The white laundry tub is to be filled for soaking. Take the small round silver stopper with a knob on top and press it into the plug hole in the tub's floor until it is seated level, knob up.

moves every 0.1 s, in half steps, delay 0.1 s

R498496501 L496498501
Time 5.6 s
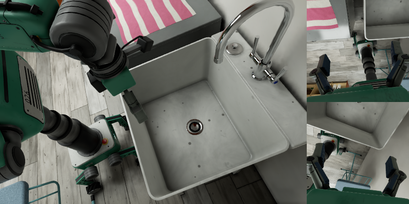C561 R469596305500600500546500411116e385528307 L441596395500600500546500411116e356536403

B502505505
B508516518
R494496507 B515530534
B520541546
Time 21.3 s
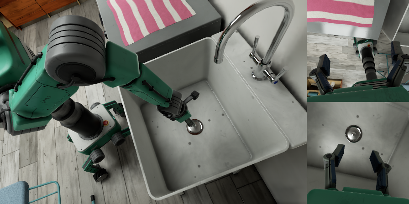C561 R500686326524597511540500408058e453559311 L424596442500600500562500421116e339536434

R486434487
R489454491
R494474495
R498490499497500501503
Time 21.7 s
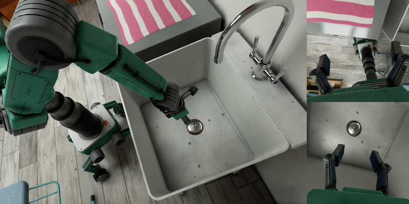C561 R498675323520597510540501409058e444548315 L424596443500600500562500421116e339536434

hold
hold
hold
hold
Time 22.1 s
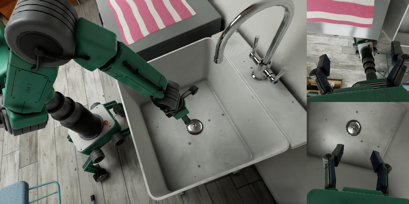C561 R498674323520598509540500408061e443548316 L424596443500600500562500421116e339536434

hold
hold
hold
hold
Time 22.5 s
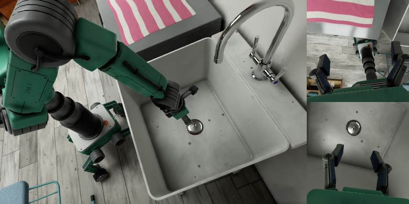C561 R498674323520598509540500409061e443548316 L424596443500600500562500421116e339536434

R498496499
hold
hold
hold
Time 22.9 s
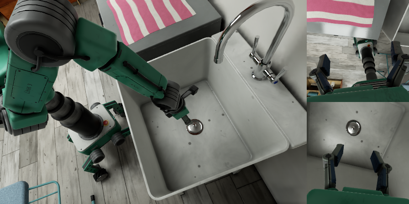C561 R498674323520598509540500409061e443548316 L424596443500600500562500421116e339536434

done
